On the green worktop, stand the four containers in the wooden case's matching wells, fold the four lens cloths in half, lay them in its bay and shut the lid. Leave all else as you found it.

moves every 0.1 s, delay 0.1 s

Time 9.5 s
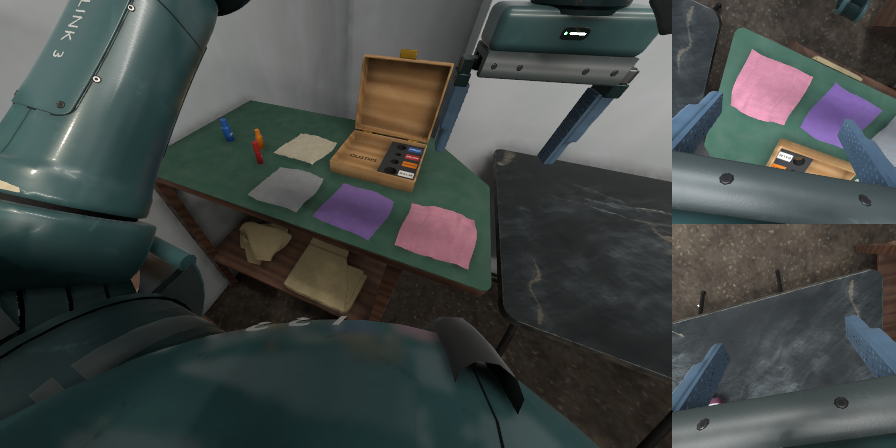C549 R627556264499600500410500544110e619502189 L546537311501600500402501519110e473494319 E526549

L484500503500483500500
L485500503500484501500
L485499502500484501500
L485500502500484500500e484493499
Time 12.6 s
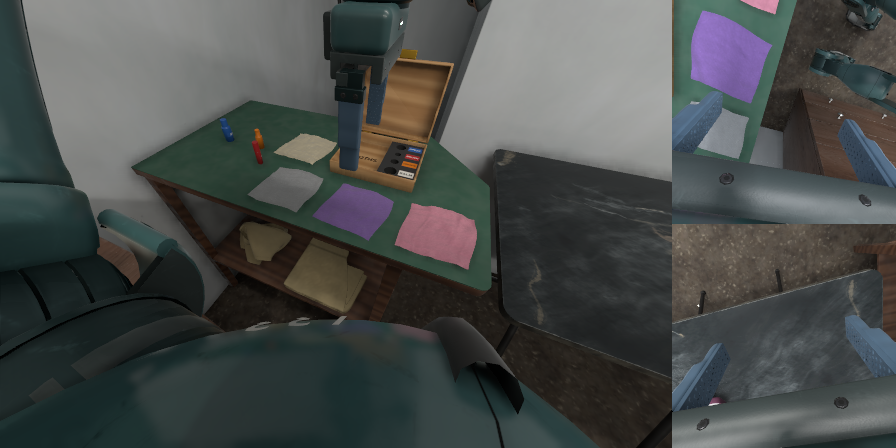C548 R627556264499600500410500544110e619502189 L508536317500600500467501406110e433486315 E526549

B507508468
B511511452
B514514441
B515516435
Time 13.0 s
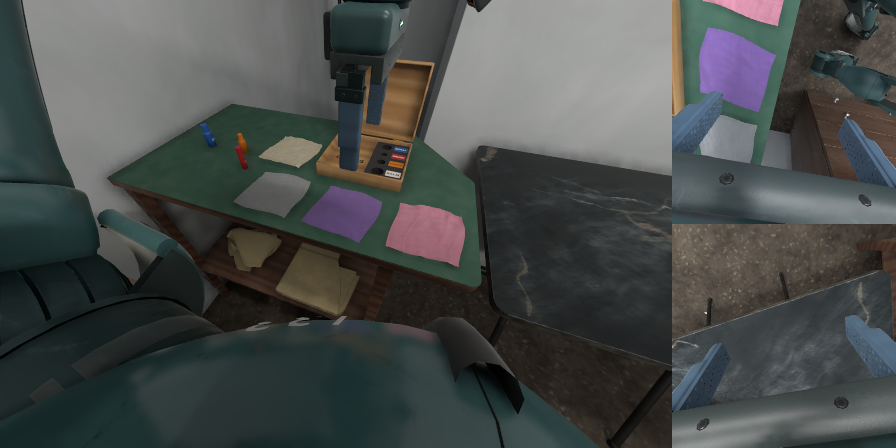C548 R627556264500600500410500544110e619502189 L508536317500600501467501406110e433486315 E526549

B515516433
B514514437
B512513444
B509510457
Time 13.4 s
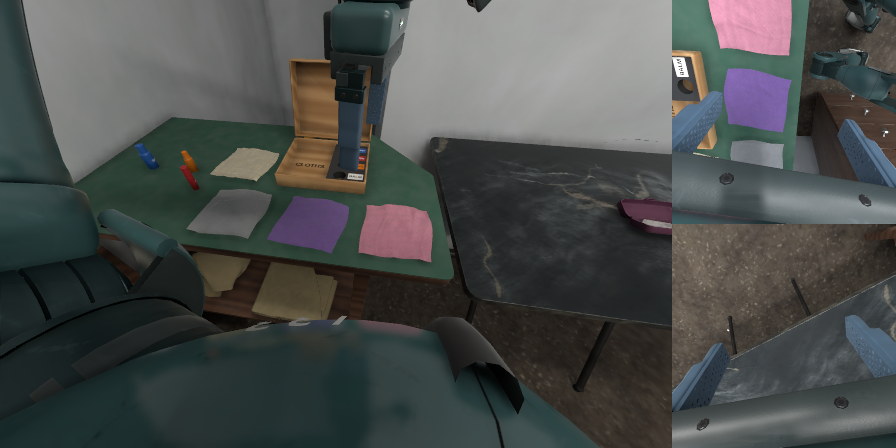C549 R627556264499600500410499544110e619502189 L508536317500600500467500406110e433486315 E526549

B506507473
B503502490
hold
hold
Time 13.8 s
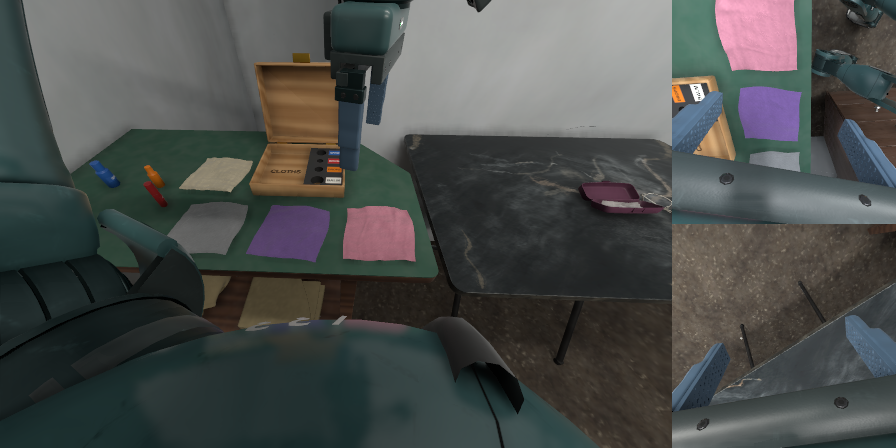C549 R627556264499600500410499544110e619502189 L508536317500600500467500406110e433486315 E526549

hold
hold
hold
E503498
E520484
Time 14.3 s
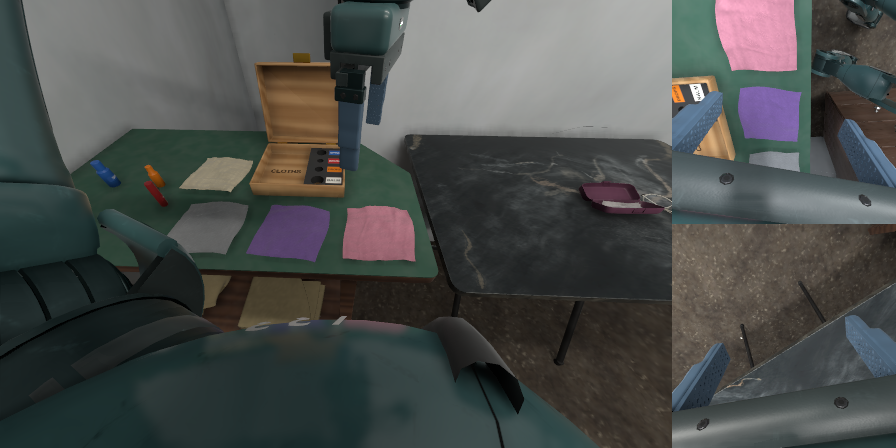C548 R627556264499600500410500544110e619502189 L508536317500600500467501406110e433486315 E526549

E543463
E560448
E558450
hold
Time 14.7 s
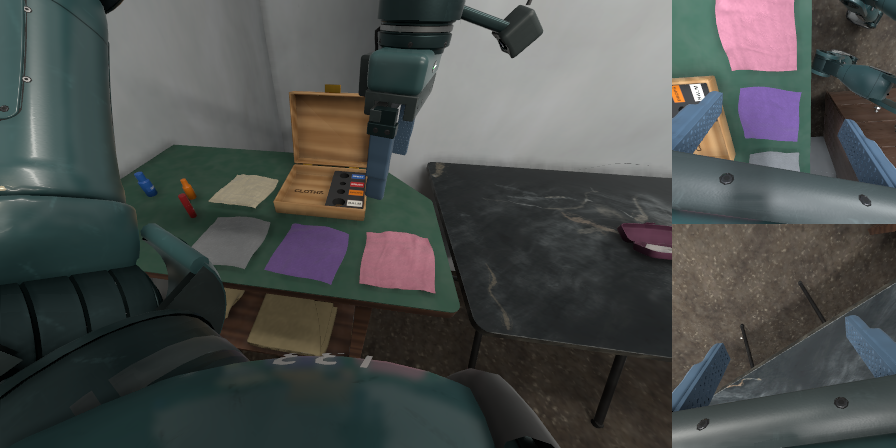C542 R630558244499600500417500556110e612504171 L520539314500600500454501411110e445489322 E534542

hold
hold
hold
hold
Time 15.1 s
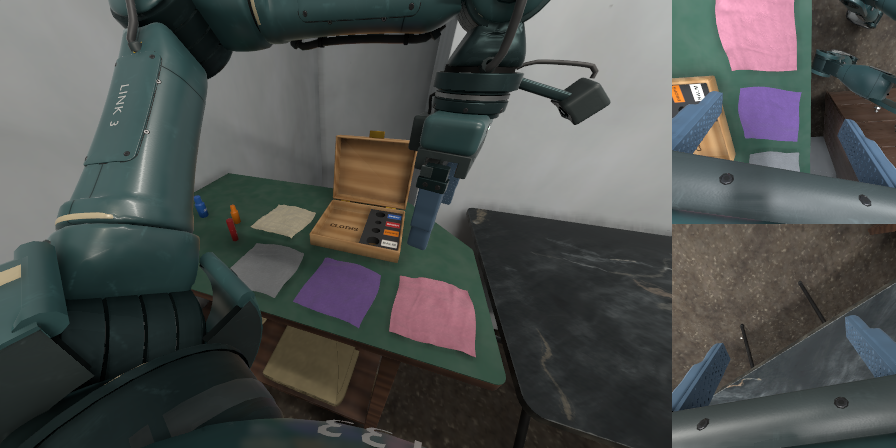C535 R631561226499600500425500566110e604507156 L531541309501600500443501418110e458491327 E541536

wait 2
L494500505500498499500
L486499512499495497500
L476499521499492494500
L469498527499490493500
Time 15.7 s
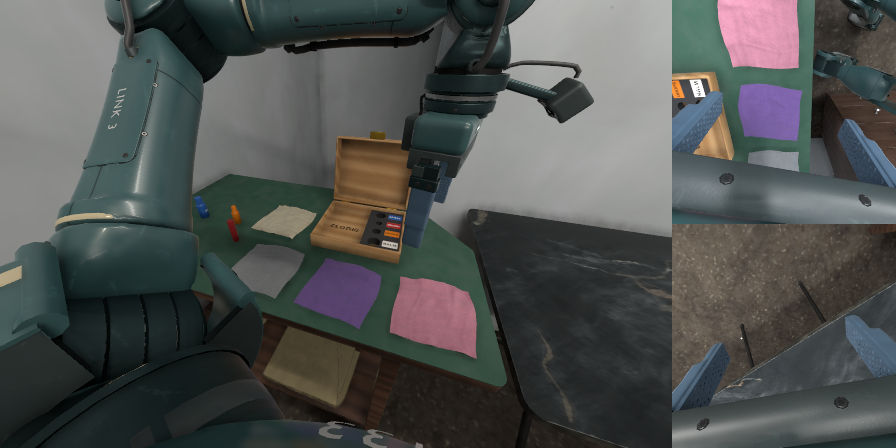C535 R631561226499600500425499566110e604507156 L529541312502600500446501416110e454493328 E541535

L466498529498489493500e451522503
L466498529498488493500
L466498529499488493500
L465498530499489493500
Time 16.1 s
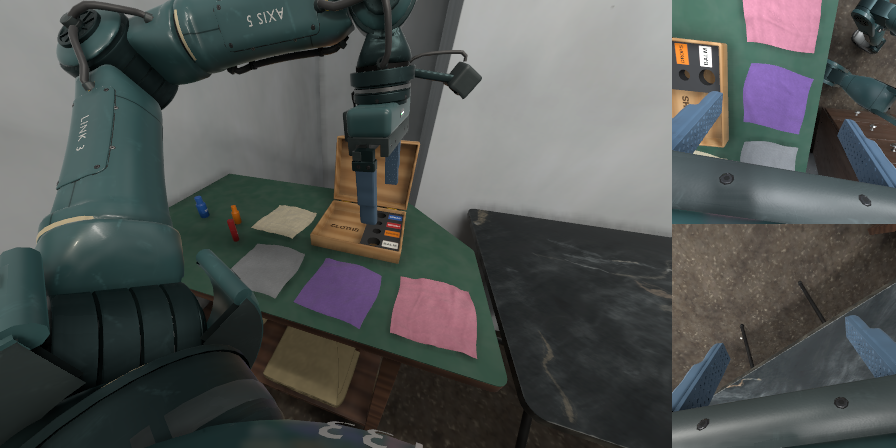C535 R631561225499600500425499566110e604507156 L515540324514599499460504408110e434502330 E541535

L466498530498489493500
L467498530498488492500
L467498530499488492500
L466497530499489493500
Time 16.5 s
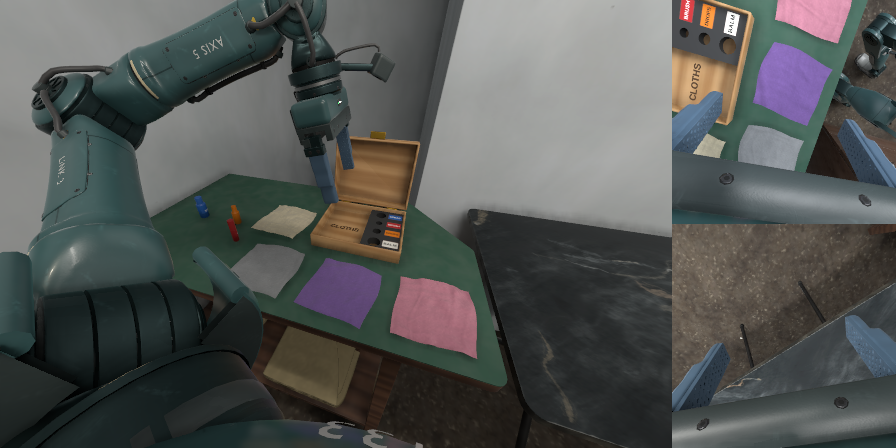C535 R631561225499600500425499566110e604507156 L500539337526597499477505403110e418517329 E541535

L467497531499489493500
L468498531499489493500
L468499532499488492500
L469499533499489492500
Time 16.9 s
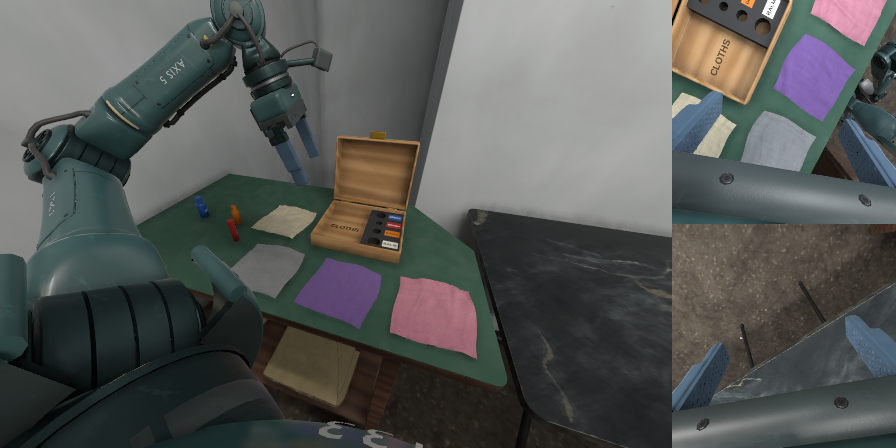C535 R631561225499600500425499566110e604507156 L485538350537593502495505400110e408530326 E541535

L472500534500489492500
L473501535501489492500
L475501537501490491500
L478502539501490491500
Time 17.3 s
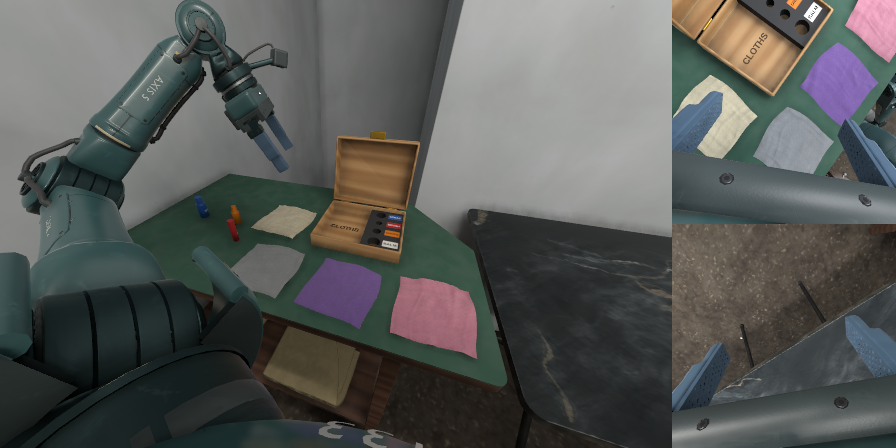C535 R631561225499600500425499566110e604507156 L472538365547588509512504401110e404539322 E541535

L481504540502490490500
L484505542504490489500
L486506543504490489500
L488507544504491489500
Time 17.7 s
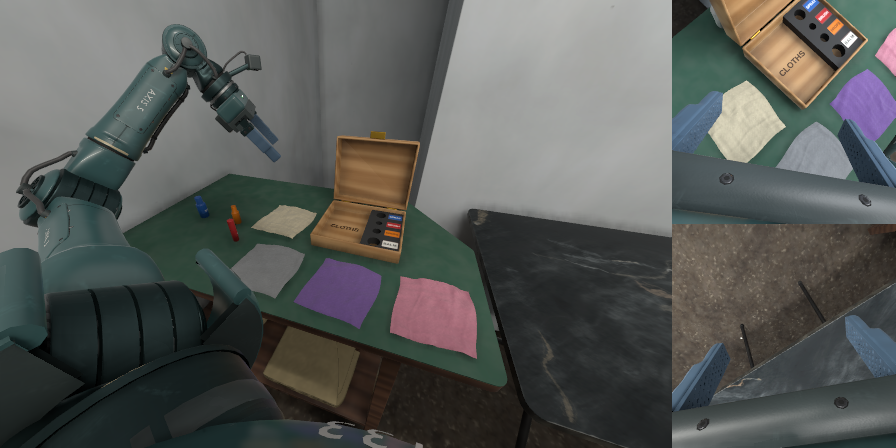C535 R631561225499600500425499566110e604507156 L464540382558579519527503404110e402543321 E541535

L490507545505491489500
L491508546505491489500
L491508547505491488500
L492508547506490488500
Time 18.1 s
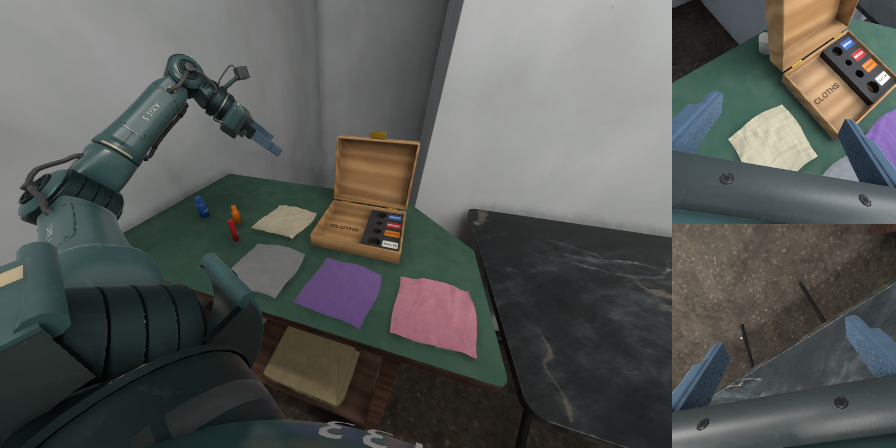C535 R631561226499600500425500566110e604507156 L459543402567567531540503408110e402542321 E541535

L493508547506491488500
L493508546505491488500
L493507541505492490500
L494505532504493492500
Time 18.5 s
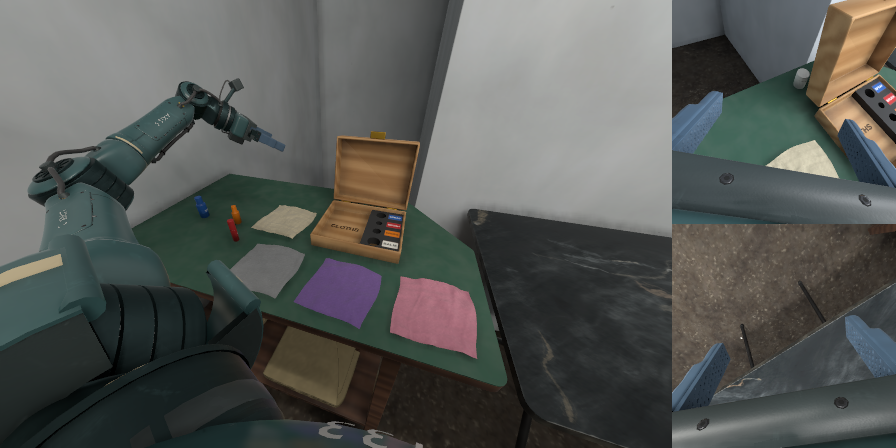C535 R631561225499600500425500566110e604507156 L455547422573552545552501415110e406539325 E541535

L496503523503495494500
L498502515502497496500
L499501507
hold
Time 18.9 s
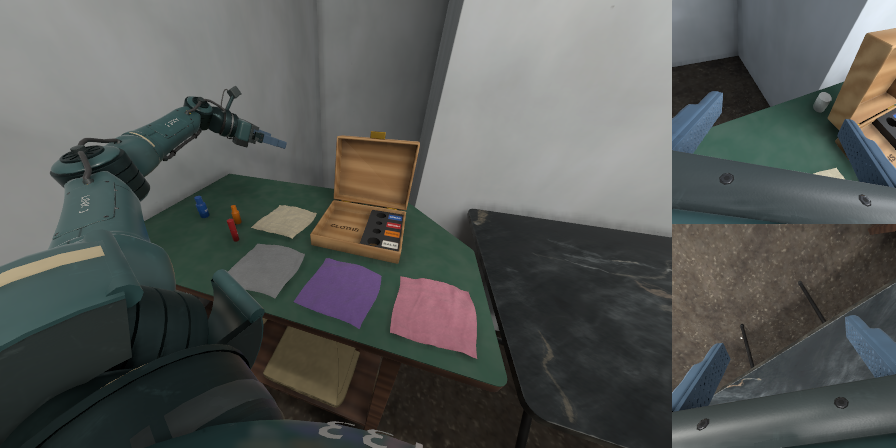C535 R631561225499600500425500566110e604507156 L452548433573543553559500419110e411536329 E541535

hold
hold
L504504498500503502500
L508508494499506503496e504495503
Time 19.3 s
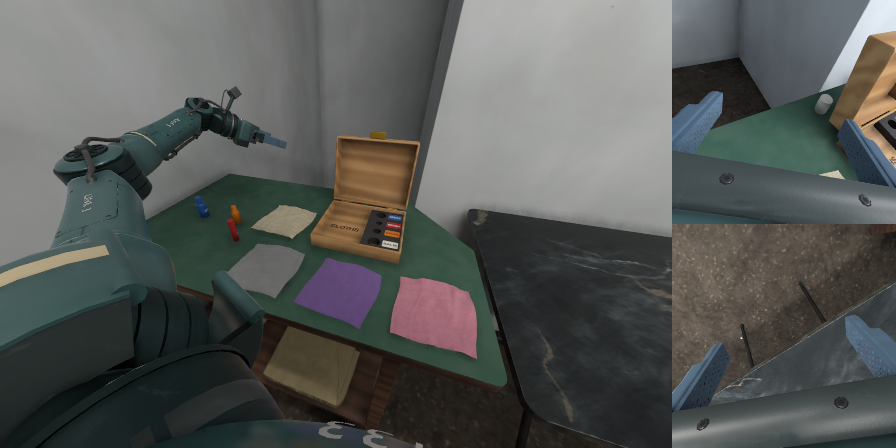C535 R631561225499600500425500566110e604507156 L453548433573542553558500419110e411536329 E541535

L512514489498510505500e506493504
L515517486499514508494e510494508
L516519485498516509500
L516520485498516508497
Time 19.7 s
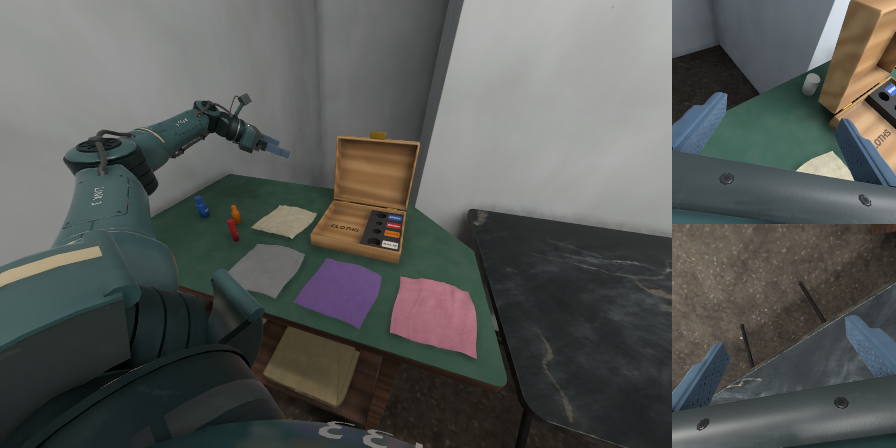C535 R631561225499600500425500566110e604507156 L458555428577550539544504410103e414534331 E541535

L515520484498515508500
L515520484498515509497
L516520485498516509500
L515520485498516509497
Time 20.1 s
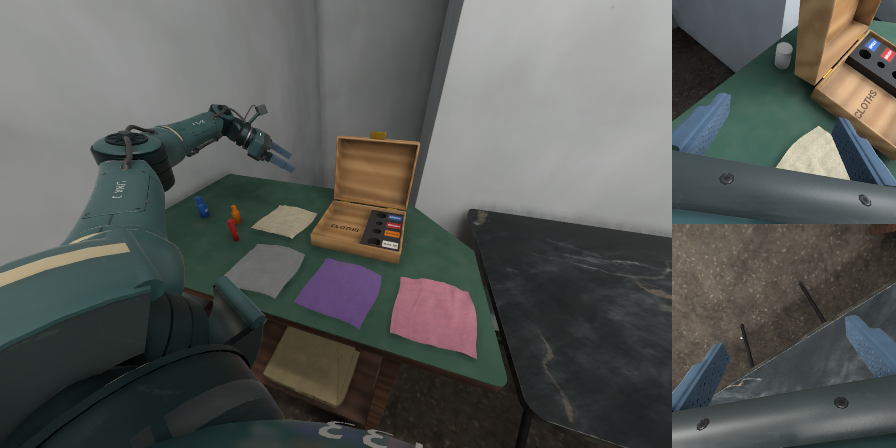C535 R631561226499600500425500566110e604507156 L465563422577561520521505402097e420533335 E541535

L515520484498515509500
L514519485498515508497
L514519485498515508500
L514520485498515508497
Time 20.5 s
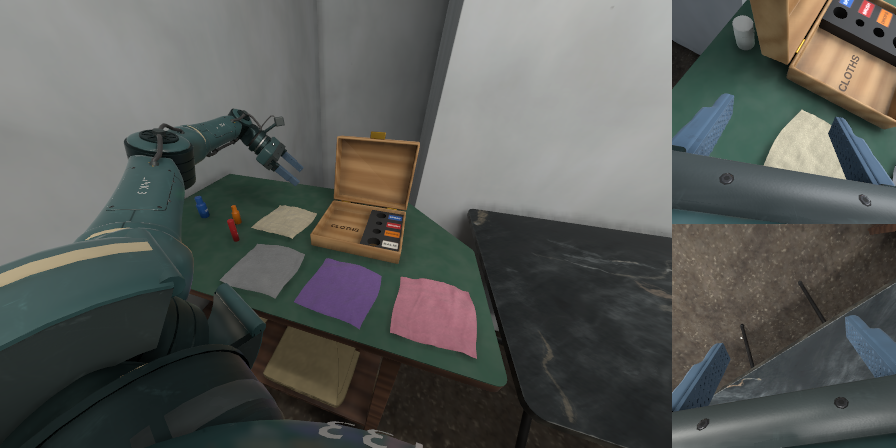C535 R631561226499600500425500566110e604507156 L472572415570571501497504400091e428533339 E541535

L515522484499515508500
L516525485499513508500
L518530486500510506500
L519534486500508505500
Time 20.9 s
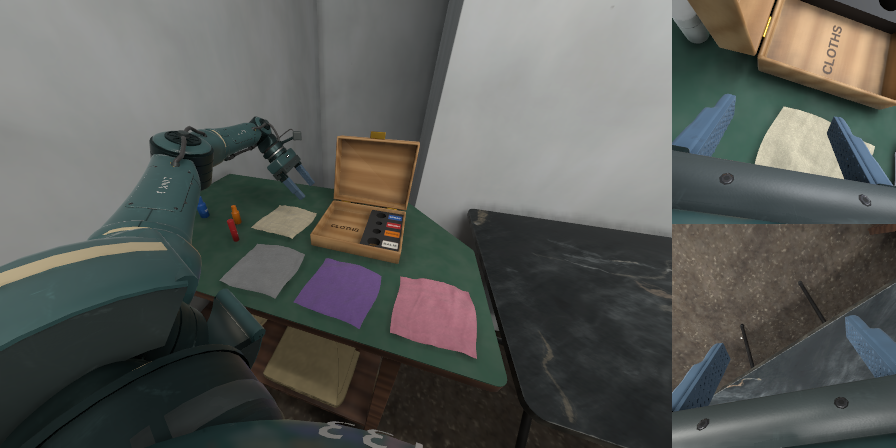C535 R631561226499600500425500566110e604507156 L479582409560579486477501403088e434534342 E541535

L517531487500506503500
L515526490500504502500
L510519493501503502500
L506512495
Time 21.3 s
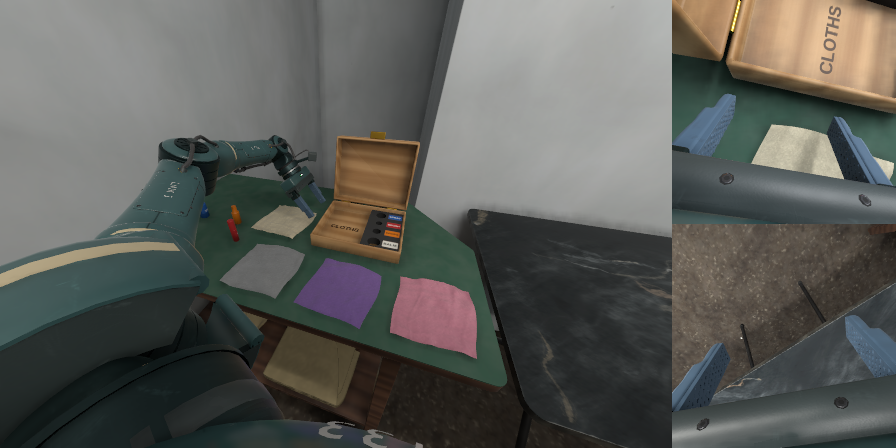C535 R631561225499600500425500566110e604507156 L486595404555581482469500405088e436537342 E541535

L503506498
hold
hold
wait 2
L502499499
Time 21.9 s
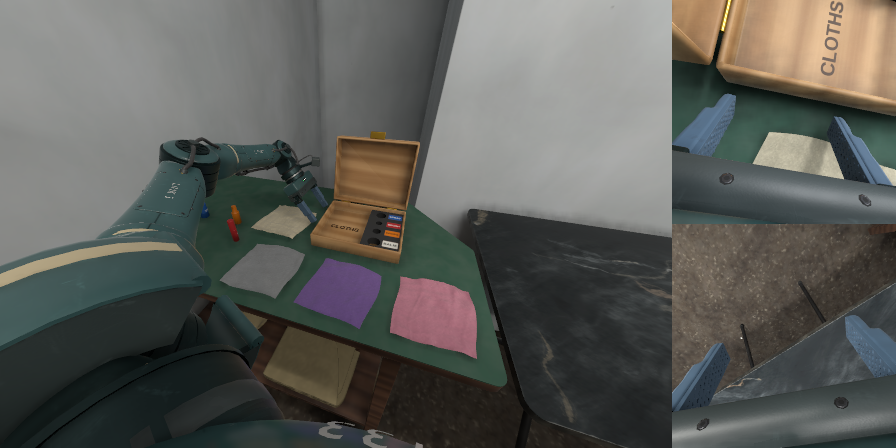C535 R631561225499600500425500566110e604507156 L487597403554582482468500405088e435538342 E541535

L504500498
L505500498
L505500498
L506500498500501500500
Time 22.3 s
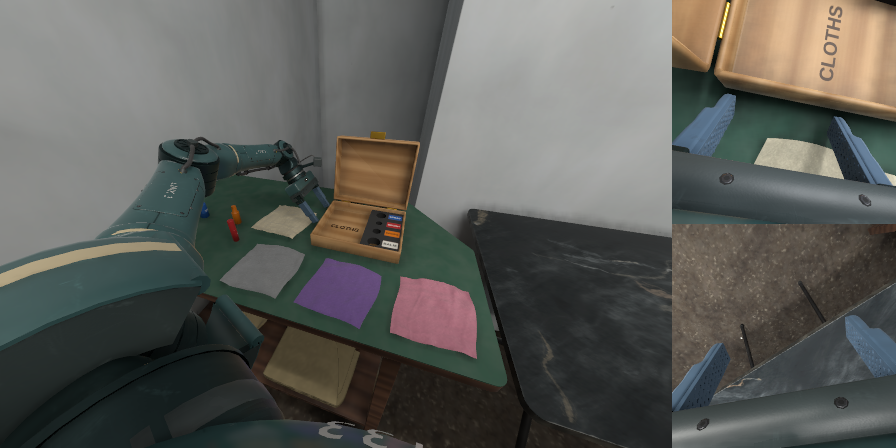C535 R631561225499600500425500566110e604507156 L489597402554582482468500405088e435537342 E541535

L506500498
L506500498
L505500498
L507500497
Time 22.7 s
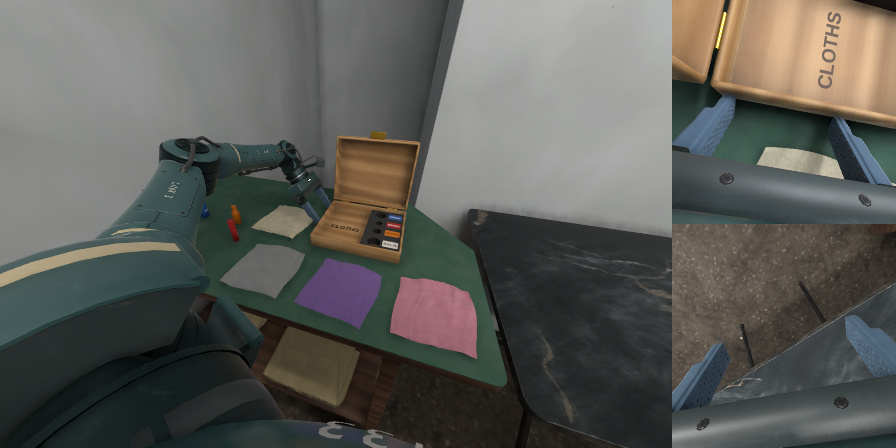C535 R631561225499600500425500566110e604507156 L491597401554582482468500405088e436537342 E541535

L508499497
L509499497
L509499496
L510499496
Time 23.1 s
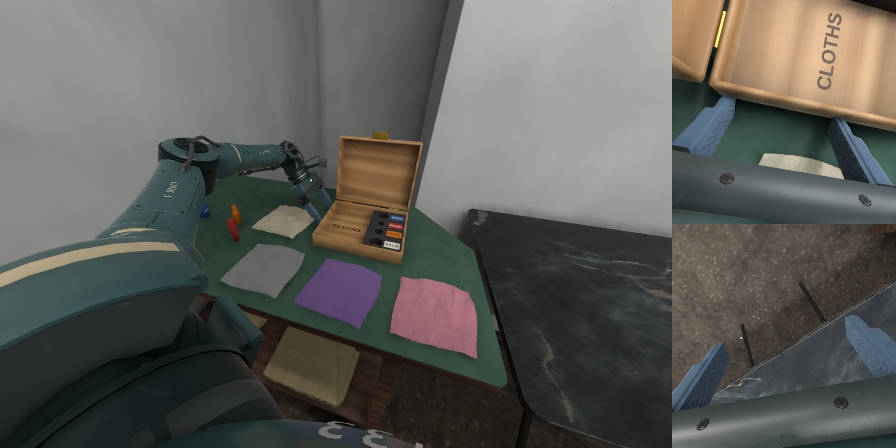C535 R631561225500600500425500566110e604507156 L492598401554582482469500405088e436537342 E541535

L510500496
L511499497
L511499496
L511499496
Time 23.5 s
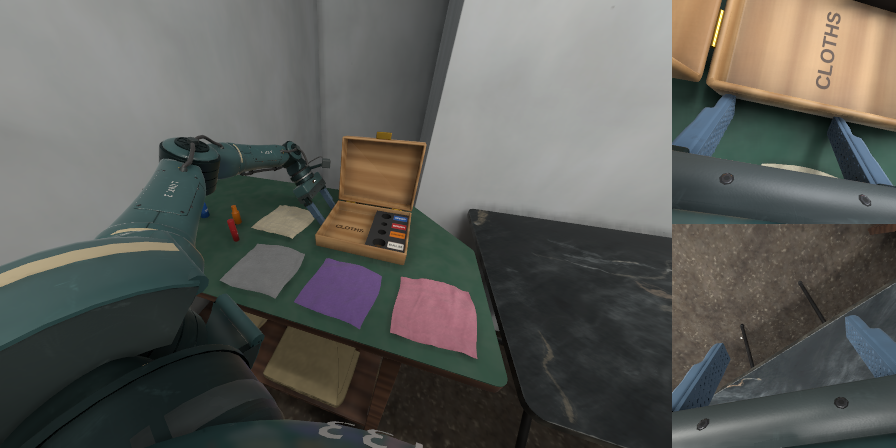C535 R631561225500600500425500566110e604507156 L495598400554582482468500405088e436537342 E541535

L510499496
L510499496499501499500
L511499496
L511499496
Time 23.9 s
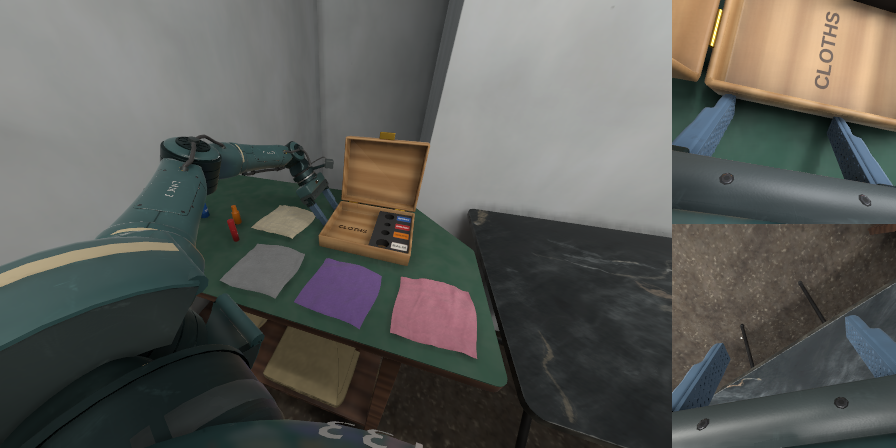C535 R631561225500600500425500566110e604507156 L497598399554582482468500405088e437536342 E541535

L511499496
L511499496
L511499496
L511499497
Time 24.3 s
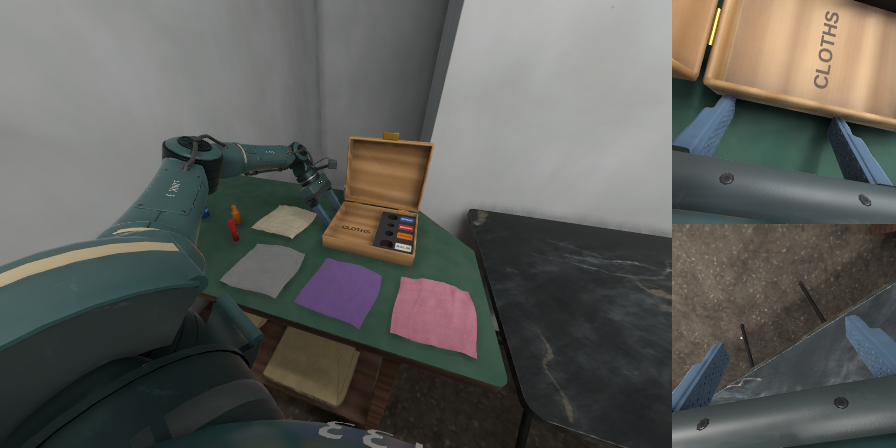C535 R631561225500600500425500566110e604507156 L499598398554582482468500405088e437536343 E541535

L509498497
hold
hold
hold
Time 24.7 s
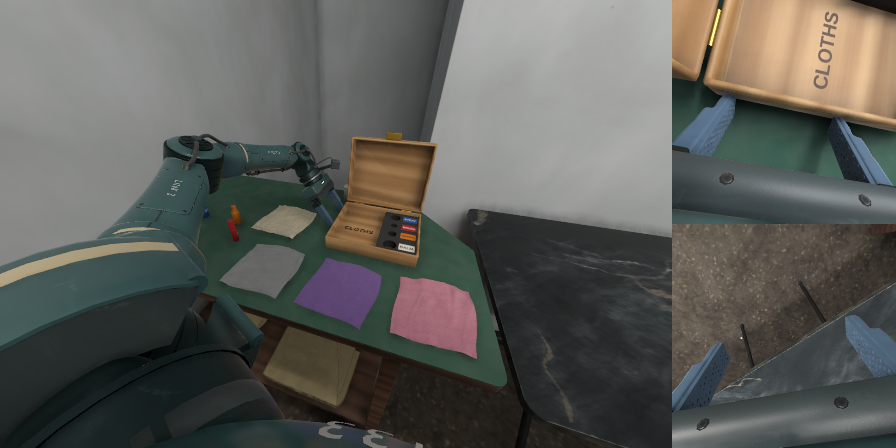C535 R631561225499600500425500566110e604507156 L501598398554582481468500405088e438536343 E541535

L498497504499498497497
L493493510499495495488
L486490518499491493500
L484488523499487491493
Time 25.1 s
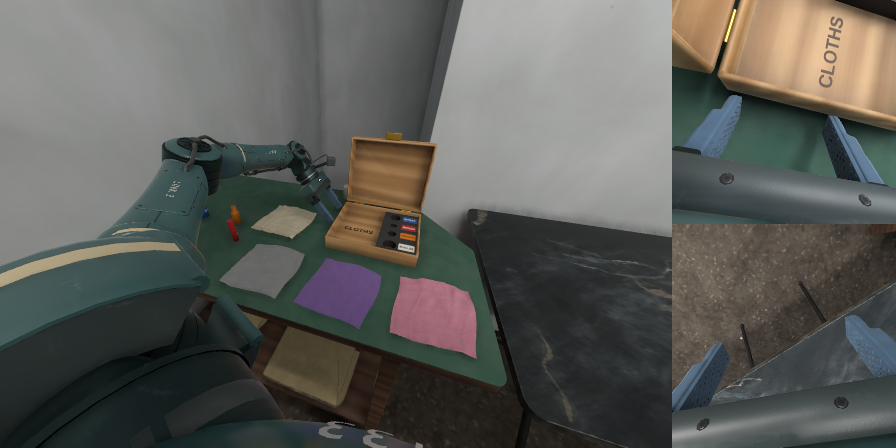C535 R631561225499600500425500566110e604507156 L499595401559579484473500404076e437537343 E541535

L489489525499485490500
L497491525499485490494
L504493524500485491500
L508494524501485491494
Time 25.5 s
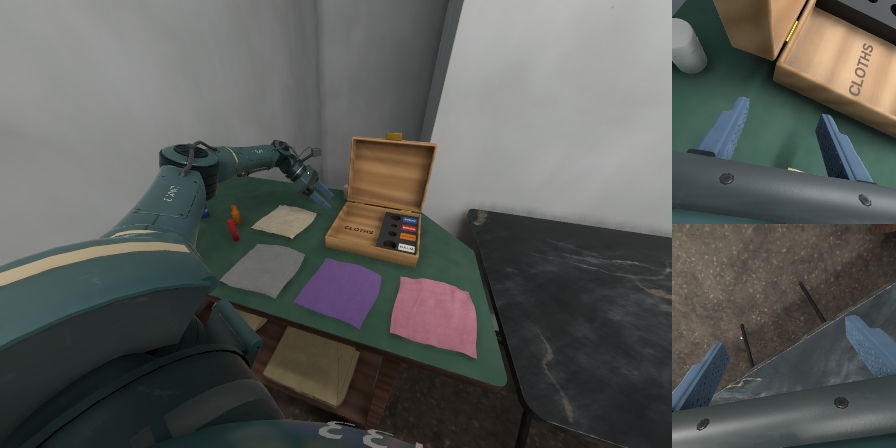C535 R631561225499600500425500566110e604507156 L495591411572570496494501400065e435539342 E541535

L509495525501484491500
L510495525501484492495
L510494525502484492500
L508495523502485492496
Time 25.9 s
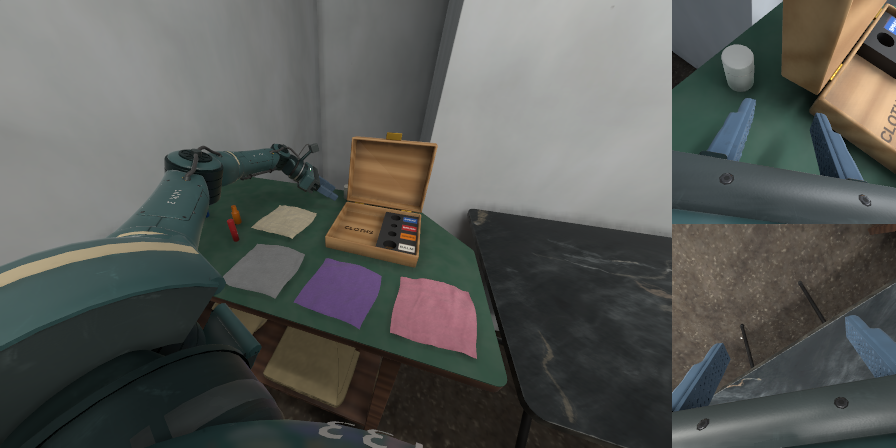C535 R631561225499600500425500566110e604507156 L499589422579560515517501402053e436542342 E541535

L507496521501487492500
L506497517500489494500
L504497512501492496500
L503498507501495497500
